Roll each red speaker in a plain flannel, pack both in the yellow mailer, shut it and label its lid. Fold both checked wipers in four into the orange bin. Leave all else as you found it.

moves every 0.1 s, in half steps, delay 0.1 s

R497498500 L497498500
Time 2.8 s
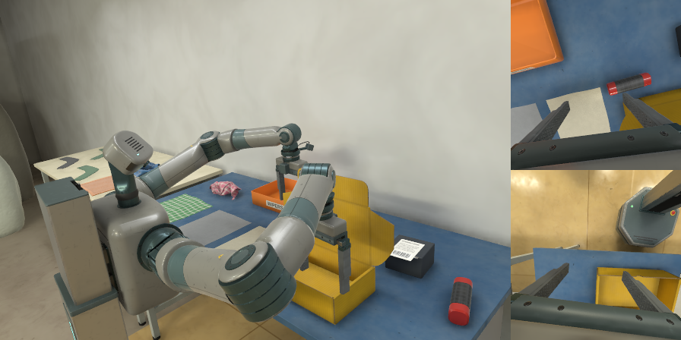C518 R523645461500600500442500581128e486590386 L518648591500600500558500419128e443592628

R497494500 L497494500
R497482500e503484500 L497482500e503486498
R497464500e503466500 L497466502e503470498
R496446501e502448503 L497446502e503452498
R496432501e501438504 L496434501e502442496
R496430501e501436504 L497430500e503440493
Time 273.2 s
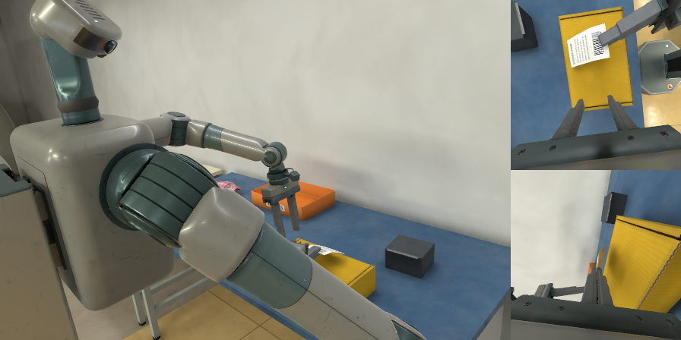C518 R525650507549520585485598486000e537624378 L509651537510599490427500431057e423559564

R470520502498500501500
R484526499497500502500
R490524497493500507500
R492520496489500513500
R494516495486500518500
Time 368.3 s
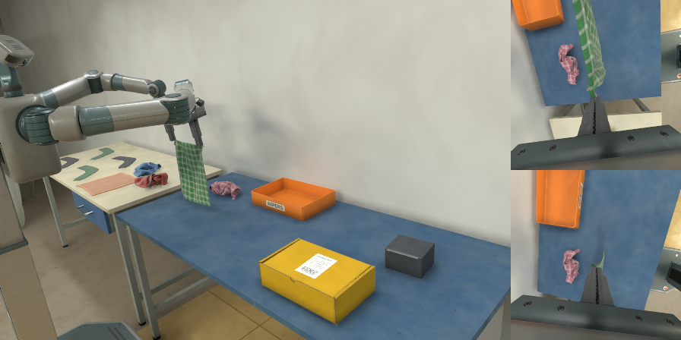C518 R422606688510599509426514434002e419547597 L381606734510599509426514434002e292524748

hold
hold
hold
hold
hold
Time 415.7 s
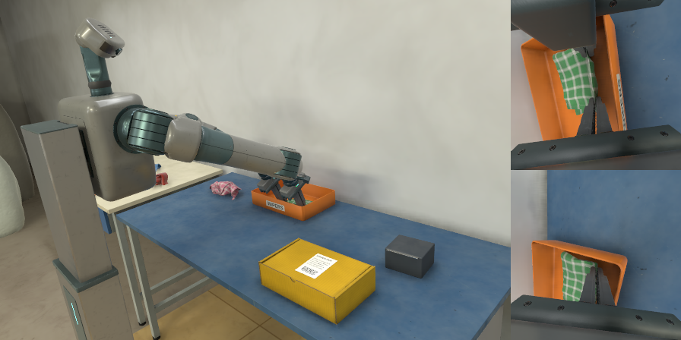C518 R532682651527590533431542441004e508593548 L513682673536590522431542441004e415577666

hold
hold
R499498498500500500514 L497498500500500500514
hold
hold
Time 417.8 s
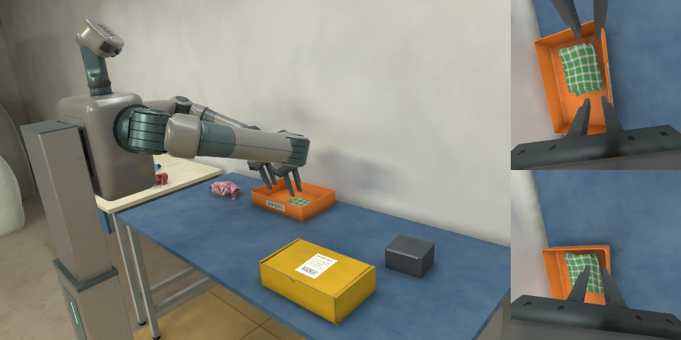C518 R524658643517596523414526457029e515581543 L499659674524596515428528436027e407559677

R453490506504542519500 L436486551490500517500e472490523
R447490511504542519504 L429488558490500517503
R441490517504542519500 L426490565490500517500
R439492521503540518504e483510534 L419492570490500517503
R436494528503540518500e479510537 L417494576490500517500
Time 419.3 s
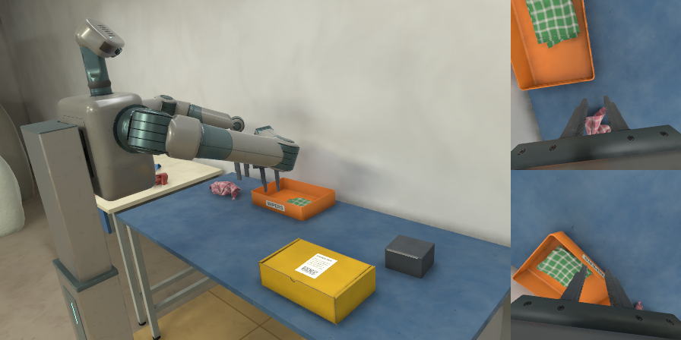C518 R499656653503598520401500516043e508587554 L466656704500600500425500434039e387557689

hold
L500498497
hold
L502498496
hold
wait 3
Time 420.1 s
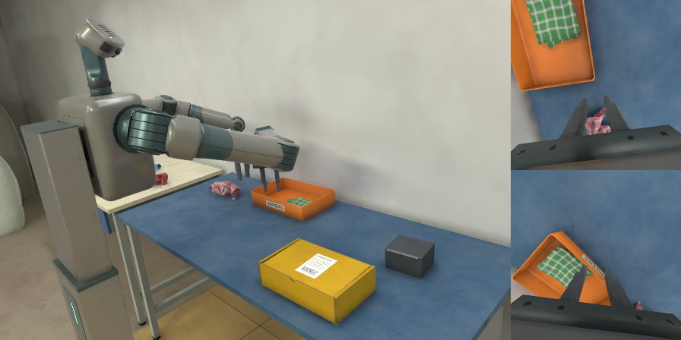C518 R499656653503598520401500516043e508587554 L467656704500600500425500434039e388557689

B500503500
B500511500
B500523499
L494498502 B499535499
B499546499
B499555499
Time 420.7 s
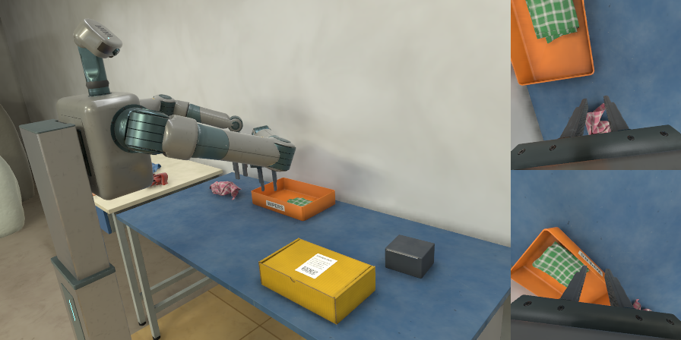C518 R495656657503598521401499516043e502587560 L462656709500600500425500434039e383557695

B500562498
B500567498
B500569498
B499568498
B499566498
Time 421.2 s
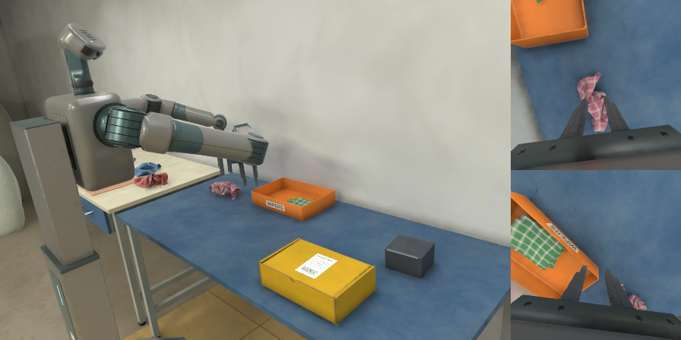C518 R473656681503598520401500516043e481587582 L441656733500600500424500435039e362557719

B499561499
B500555499
B500545499
B500535499
B500523499
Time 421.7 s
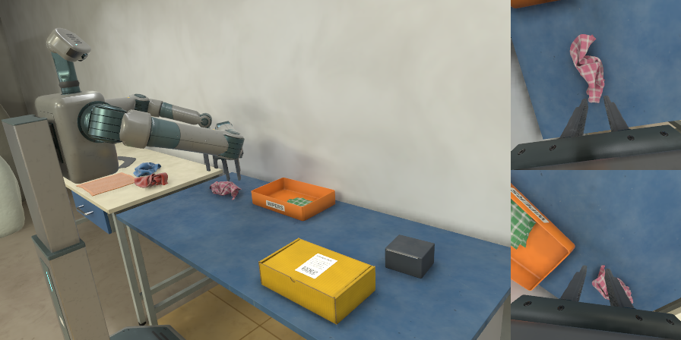C518 R453656703504598520401500517043e461587604 L421656755500600500424500435039e343557741

B500512500
hold
hold
hold
hold
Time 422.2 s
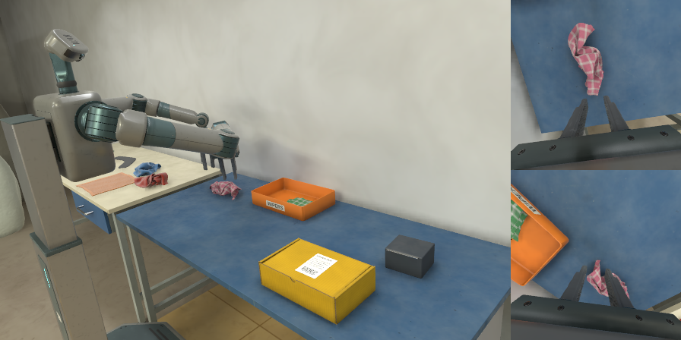C518 R450656707503598520401500517043e457587608 L418656759500600500424500435039e339557746

hold
R496510505498502501500 L496512505500504500506
R494526509497504500500 L495526511500510500513
R492548516496508501500 L494548519500516500500
R489564523494508502500 L494562526500522500504
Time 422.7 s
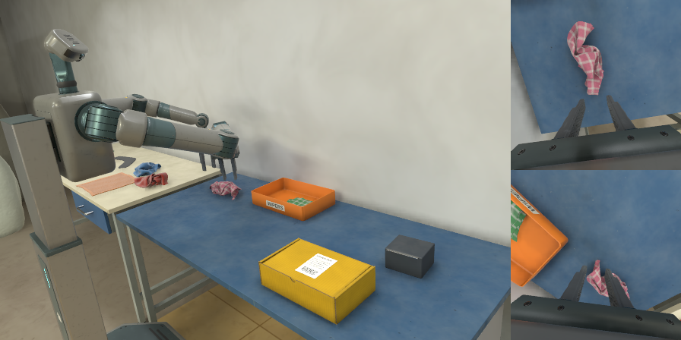C518 R450657708503598520402500518043e456587610 L418658760500600500423500436052e339559745

R490574524493510500500 L491574526500524500500
R490576524493510500500 L493578522502524499500
R494578519494510499500 L495580513502522499500
R496578515496508501500 L496578505502518499500e530560469
R500574510 L498574501e532556465
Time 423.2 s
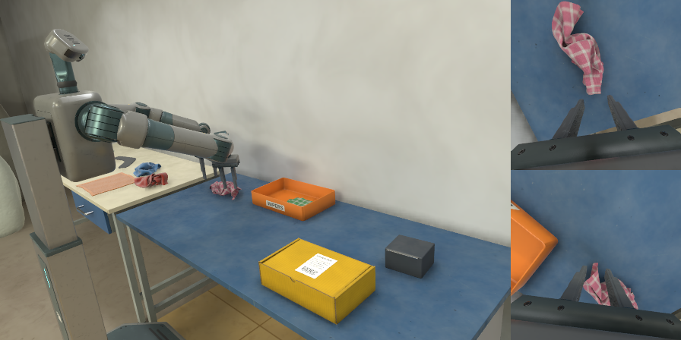C518 R448672713504599515403500524043e447593618 L417672765500600499414500449056e341569742

R501564509 L500566497
R502554503 L501554494
R502540503 L501542494
R501524502 L499524496
hold
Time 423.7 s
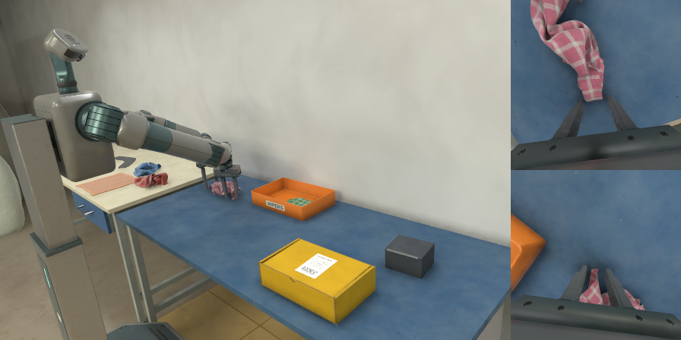C518 R448685715503599513403500526043e440598623 L417686765500600500412500453056e346578737

hold
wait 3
R499498496
R501498494 L499496496
hold
hold
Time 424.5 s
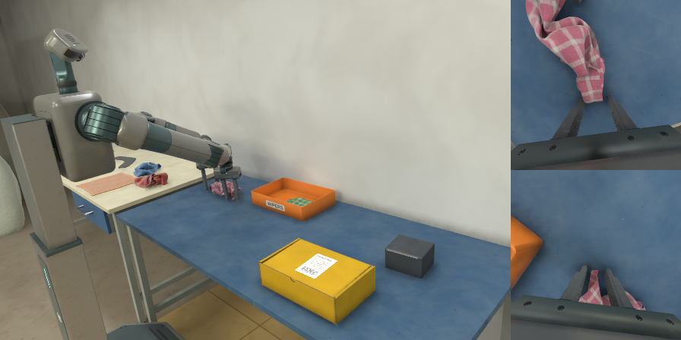C518 R448687716504599513403500526043e439599623 L417687765500600500412500453056e346580737

R500496497
hold
hold
R499496498500500500496 L501496494500500500494
R499496498500500500486 L503494490500500500480
hold
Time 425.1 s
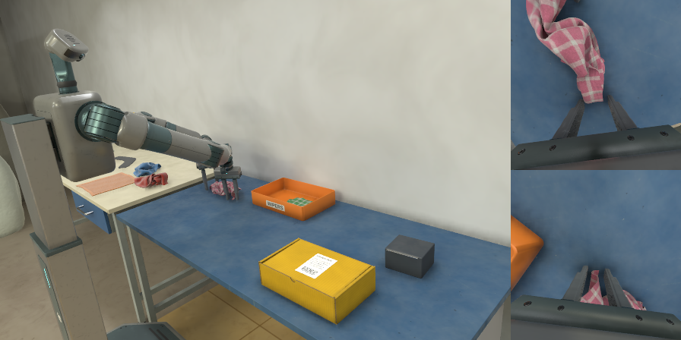C518 R449687715504599513403500526030e439599623 L417687765500600500412500453042e346580737

L503496493
hold
R500498497500500500490 L499498496500500500490
L498496497500500500490
L498496497500500500496
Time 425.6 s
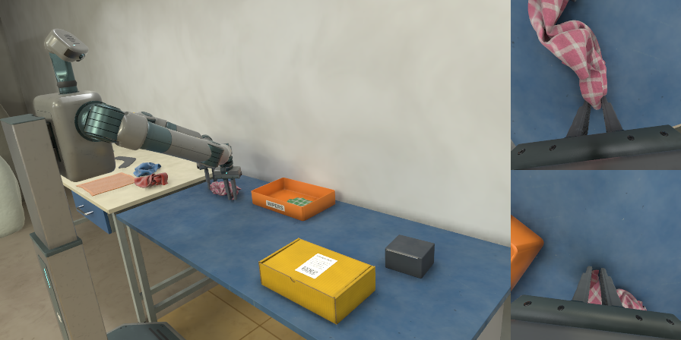C518 R449687716504599513403500526019e439599624 L418687764500600500412500453026e347580736

hold
hold
hold
R498496497500500500490 L498496497500500500490
L498496497500500500490
L498496497500500500497
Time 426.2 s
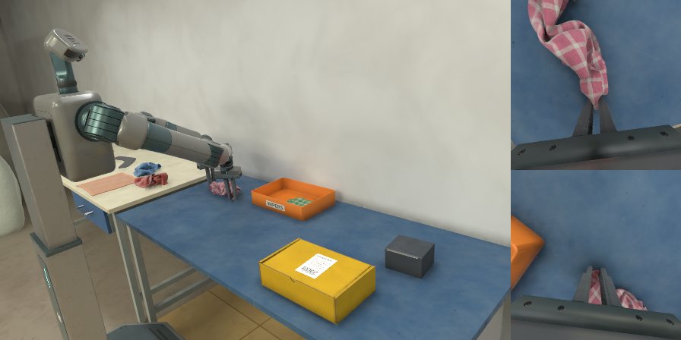C518 R449687716504599513403500526009e439599624 L418687764500600499412500453013e347580736

hold
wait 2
R500498497500500500495 L498498497502500499494
R500498497500500500495 L498498497502500499494
L498496497500500500495
L499496496500500500495
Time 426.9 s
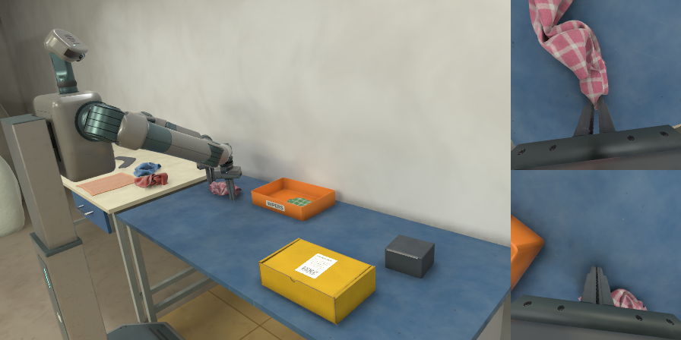C518 R449687716504599513403500526002e439598624 L417687764500600500412500453010e346580737

L499496496500500500495
hold
hold
hold
R498498497
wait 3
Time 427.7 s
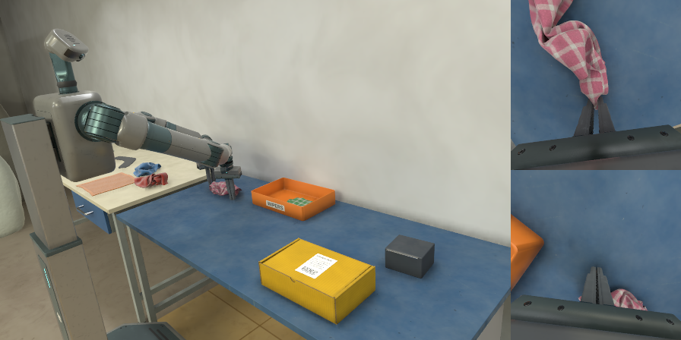C518 R449687716504599513403500526002e439598624 L418687764500600500412500453010e346580736

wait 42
R500484493502496499500 L497482495
R499468488500490497500 L495466493502498499500
R500446483500484497500e532474482 L492444489503496498500
R498430480499478498500 L490428483503494498500
R498420477499476498500 L491420480502494496500e474440533
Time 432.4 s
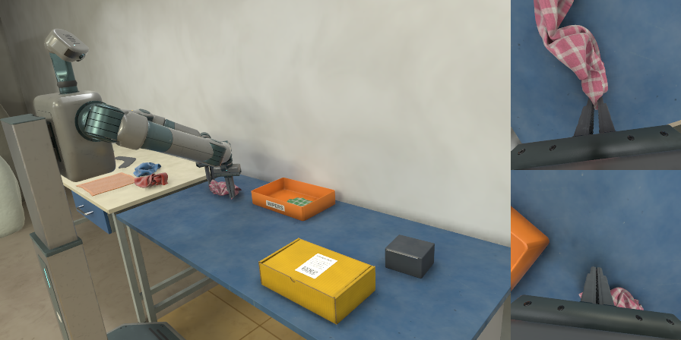C518 R449682714504599513402501521002e442597622 L417682763501600501412501452010e344576739

R500418473498474497500 L490418475500492497500
R501422470498474497500 L490420475502492496500
R501422467498474494500 L492420471502492496500
R503424463497474495500 L491422470502494496500
R503424463497474492500 L491422467502494496500
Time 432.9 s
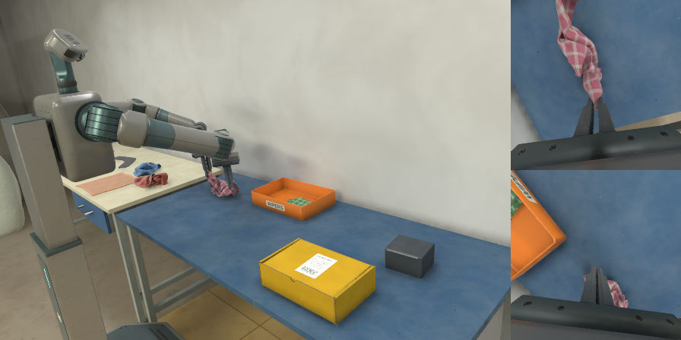C518 R449666709505599513400504503002e451590616 L416666759504600503415505448010e336564746

R505426462495472493500 L492424464502494496500
R507426461495472493500 L495424462502492496500e485450510
R507426458497472495500 L495426459502492496500e489452508
R510426456497474495500 L497426458502494496500e492452506
R509428454497474495500 L496426456502494496500e493456505
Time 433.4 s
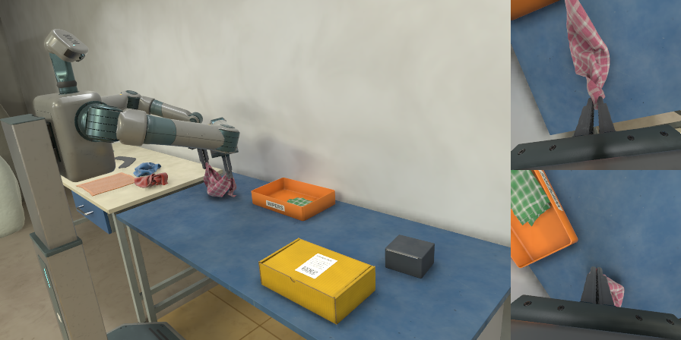C518 R450651702507599512402509484002e458582610 L415652752507600505418509444010e331553749

R511428453497474492500 L498426452502494496500
R510430451497472492500 L497428448502492496500
R510432449495472493500 L499430447502494496500
R512432447495474493500 L499432444502494496500
R513432446495474493500 L501432443502494496500
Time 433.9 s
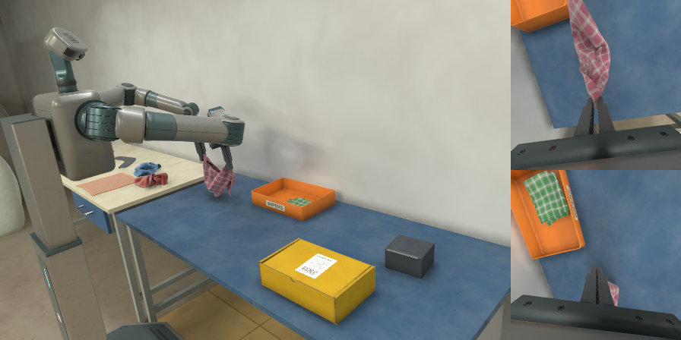C518 R453638693510599512407513466002e465574602 L415637743510599508421513440010e328544751

R514432444495474493500 L502434440502492496500e513456491
R515434442495474493500e526454457 L500434438502492496500e515458490
R515438445497474495500 L502440440502494496500
R513446449497478495500 L501446443502494496500
R509456457498482497500 L501456453
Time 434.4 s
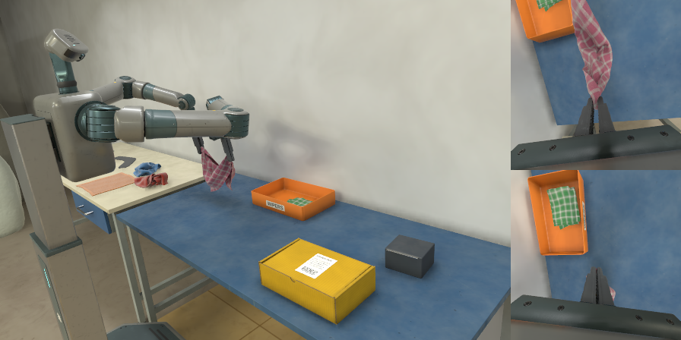C518 R456625682512599511415516449002e470565594 L416625731513599510424516437010e329535750

R507466468498486497500 L501466463502496499500
R505478479
R502490489499494498500 L499490488
R499496496
hold
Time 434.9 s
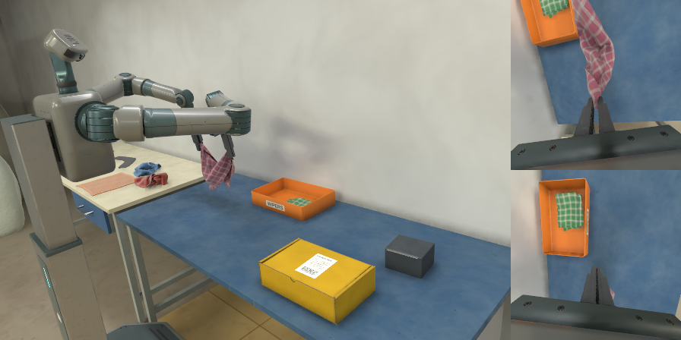C518 R458620677513598511420517443002e472561588 L416620725513598511426517436010e330531748

hold
hold
R498498497
hold
L497500500
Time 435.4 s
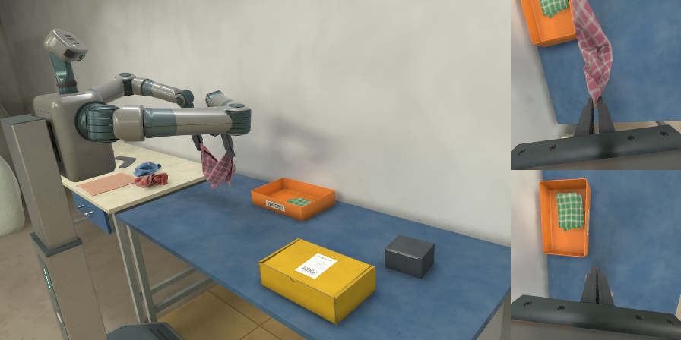C518 R458620677513598511420517442002e472561588 L416620725513598511425517436010e331531748

hold
hold
hold
hold
hold
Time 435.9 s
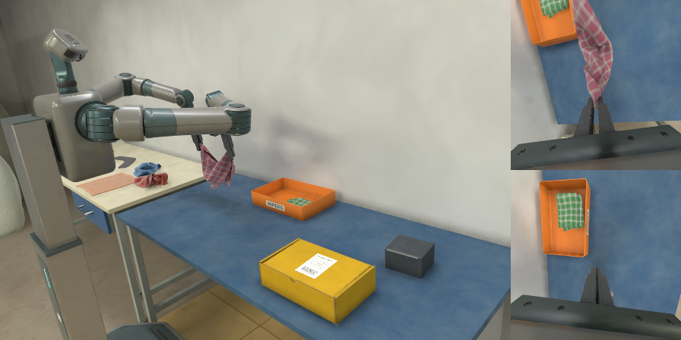C518 R458620677513598511420517442002e473561588 L416620726513598511425517436010e330531748

hold
R499498498501508502500 L496498498500508500500
R500498497501514502500 L497498500501516502500
R500498497504524502500 L496498501504526502500
R501498494504530502500 L496498501505532504500
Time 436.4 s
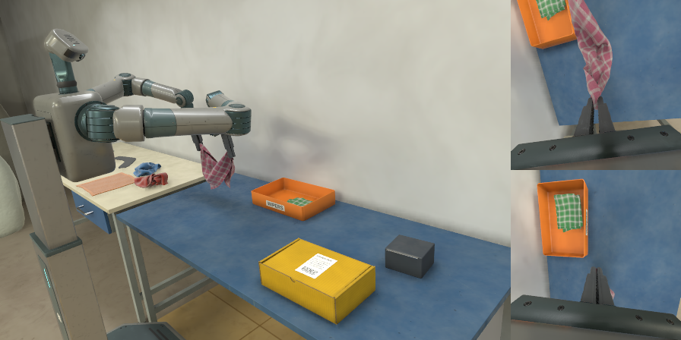C518 R458620677513599511418517446002e472561588 L416620726513599511422517439010e330531749

R501498494505536504500 L496498501505538504500
R501498494505538504500 L496498501505540504500
R501498494505538504500 L496498501505540504500e502496499
R501498494505538504500 L496498501506540505500
R501498494505538504500 L494498502506540505500
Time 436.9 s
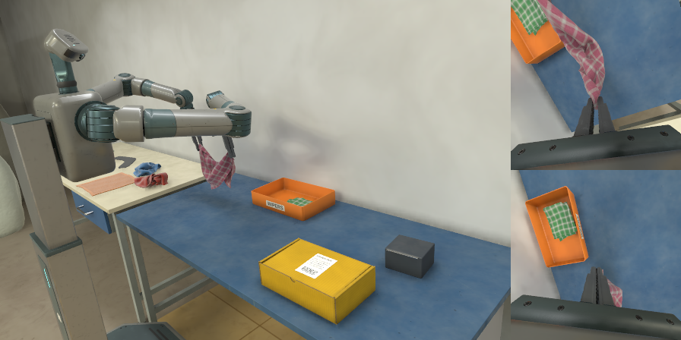C518 R459620676513598511407516468002e472563587 L415620726513598511409517462010e329532749

R501498494505536504500 L497498502506540505500
R501498494505534504500 L497496502505538504500
R502498496505530504500 L497496502505534504500
R502498496504526502500 L496498501504528502500
R500498497504520502500 L496498501504522502500
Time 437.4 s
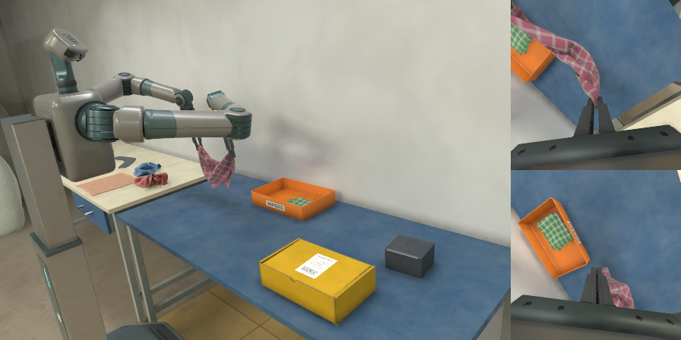C518 R459620676513598511401514492002e472564587 L415620727513599511402514488010e329531749

hold
R498498497501506502500
L499498498500502500500
hold
hold
hold
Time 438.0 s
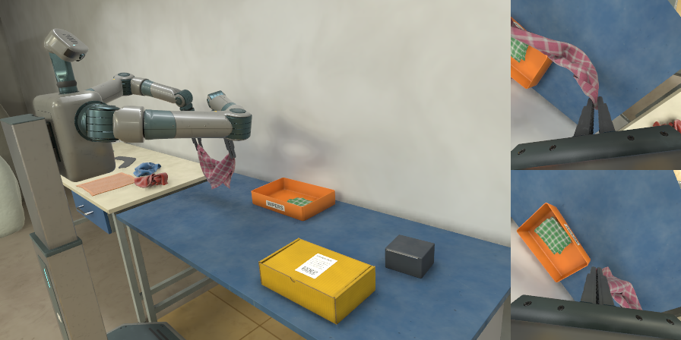C518 R459620675513599511401513499002e472565586 L415620727513598511401514496010e329531749

hold
hold
R497498500
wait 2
R495510493 L490510497
R491524484 L482526496
R486546473 L471546491
R481558467 L464558487e487528509
R476566463e499534471 L459564480
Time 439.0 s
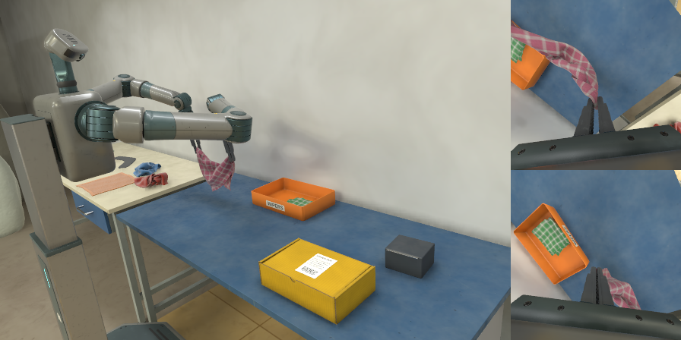C518 R458624673513598511401513499002e472567585 L412625726513598511401514496010e328533750

R471566462 L457566477
R463566462 L456564472498500501500
R461564462498500501500 L454564469
R458564461 L454562466
R457560460 L454562464498500501500
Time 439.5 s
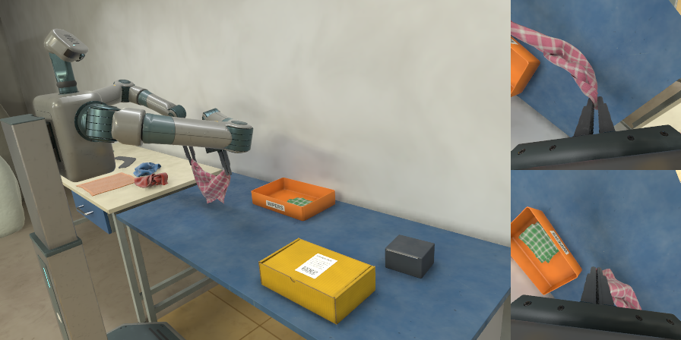C518 R452638666513599511401513499002e472574579 L404638722513599511401513496010e325539751

R454560459498500501500 L452560463
R453558458 L451560462498500504500
R453558458497500502500 L448558461
R450558457 L448558458
R449558455 L448556458e496540501
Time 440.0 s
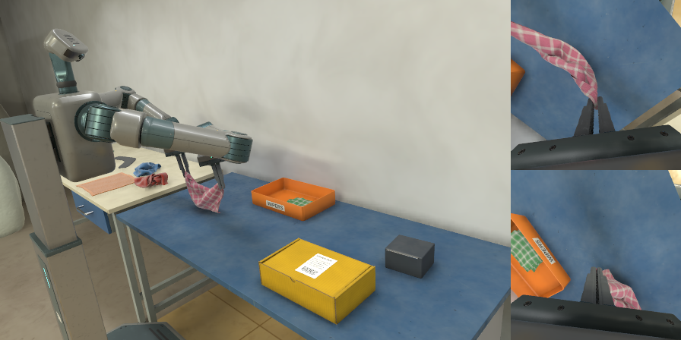C518 R444650658512599510401512499002e471582574 L395650714512599510401512496010e324547752

R449558455500500503500 L447556457498500501500e497542500
R449554455 L447556457e499540498
R449556455500500503500 L447556457
R448554458 L448554458498500501500
R448554458497500502500 L448554458497500502500
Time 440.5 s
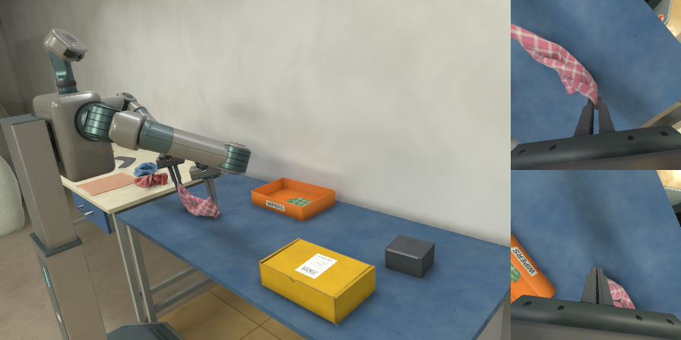C518 R434662649511599509401511499002e468590569 L384662705511599509401511496010e323556752

R447554457497500502500 L447554457496500505500
R447552457498500504500 L446552455
R446550455498500504500e486532483 L446552455498500504500
R446550455496500505500 L446550455498500504500
R448546458 L450546457497500502500
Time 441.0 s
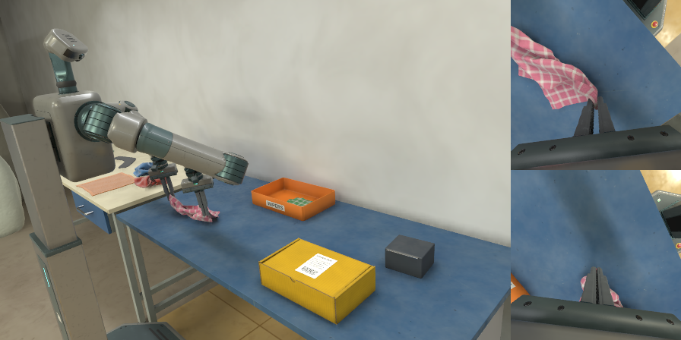C518 R424673640509599508400509499002e465598565 L374673697509599507401509495010e322566751

R453540462 L453540462497500502500
R461532469497500502500 L461532469497500502500
R470524475 L468524476
R481514484 L481514484
hold
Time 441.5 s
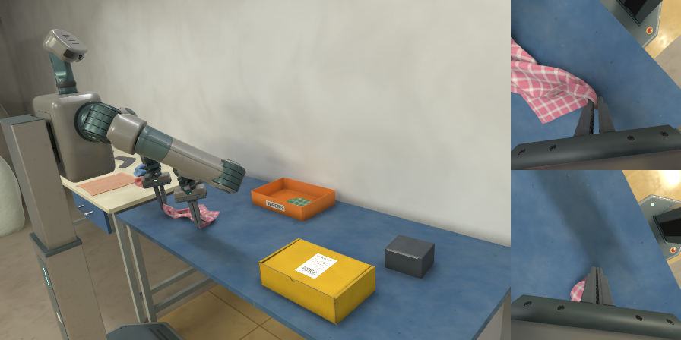C518 R416680633507600505400507498002e462604562 L366680690507600505400507495010e320574750

R495502496
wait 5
L498500501
hold
hold
hold
